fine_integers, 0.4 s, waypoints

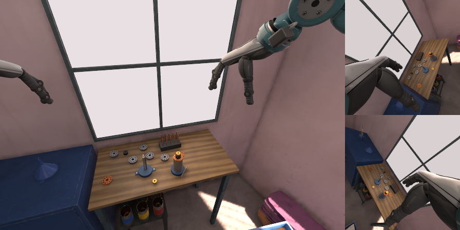R 442 -243 1523, -1 0 -100, 91 42 -1, 96, tips 15 -12 123, 21 106 124, 4 106 125. L 442 247 1522, -1 0 -100, -91 42 1, 96, tips 15 12 123, 21 -106 124, 4 -106 125. Base. Head -12 33. Camera 105 -16 1691, 82 -17 -54, -20 -98 0
44201,-24296,152294,-16890,-26446,70,9600,1502,-1202,12307,2122,10564,12425,405,10633,12532,44206,24729,152231,16874,-26416,-66,9600,1522,1198,12310,2118,-10567,12423,410,-10621,12529,0,0,0,-2031,5689

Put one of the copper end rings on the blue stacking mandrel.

43733,-24526,152410,-16906,-26468,7,9600,1500,-1198,12309,2123,10560,12426,403,10630,12534,43737,24500,152420,16901,-26458,-57,9600,1522,1198,12310,2118,-10567,12424,410,-10621,12529,3913,-240,68,-2034,5689
